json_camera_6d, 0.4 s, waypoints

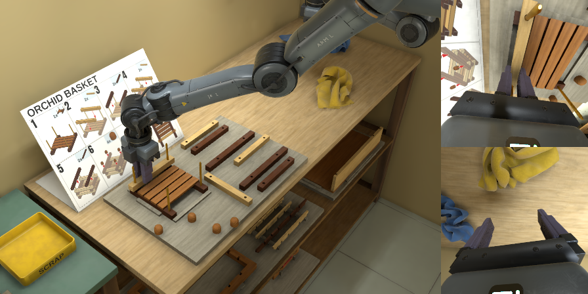R 318 -382 1715, 0 78 63, -41 58 -71, 94. L -207 77 1326, 0 78 63, 77 40 -49, 17. Base. Camera 958, 0 -78 -63
{"right": {"position": [0.318, -0.382, 1.715], "rotation": [0.912, 0.259, -0.318, -0.410, 0.575, -0.708], "gripper": 0.094}, "left": {"position": [-0.207, 0.077, 1.326], "rotation": [0.635, -0.485, 0.601, 0.772, 0.399, -0.495], "gripper": 0.017}, "base": [0.000, 0.000, 0.000]}

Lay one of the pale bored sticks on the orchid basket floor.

{"right": {"position": [0.318, -0.382, 1.715], "rotation": [0.912, 0.259, -0.318, -0.410, 0.575, -0.708], "gripper": 0.094}, "left": {"position": [-0.207, 0.084, 1.332], "rotation": [0.636, -0.485, 0.600, 0.772, 0.399, -0.495], "gripper": 0.030}, "base": [0.000, 0.000, 0.000]}
